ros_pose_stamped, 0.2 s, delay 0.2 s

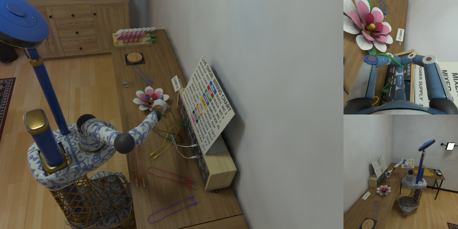R 563 46 235, 59 71 -38, 79 -41 46, 0, tips 0 -7 133, 6 3 133, -8 2 134. Base. Camera -64 -997 1430, 38 56 -74, 86 -51 5
pose: {position: {x: 0.5630, y: 0.0458, z: 0.2346}, orientation: {x: -0.639, y: -0.533, z: -0.547, w: 0.099}}
gripper: {position: 0.0000}
thumb: {thumb_x: 0.0000, thumb_y: -0.0067, thumb_z: 0.1328}
index: {index_x: 0.0056, index_y: 0.0034, index_z: 0.1331}
middle: {middle_x: -0.0081, middle_y: 0.0018, middle_z: 0.1344}
base: {forward: 0.0000, left: 0.0000, turn_left: 0.000}

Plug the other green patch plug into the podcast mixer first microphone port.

pose: {position: {x: 0.5542, y: 0.0502, z: 0.2996}, orientation: {x: -0.622, y: -0.544, z: -0.553, w: 0.107}}
thumb: {thumb_x: 0.0000, thumb_y: 0.0018, thumb_z: 0.1265}
index: {index_x: -0.0048, index_y: -0.0030, index_z: 0.1233}
middle: {middle_x: 0.0087, middle_y: -0.0047, middle_z: 0.1228}
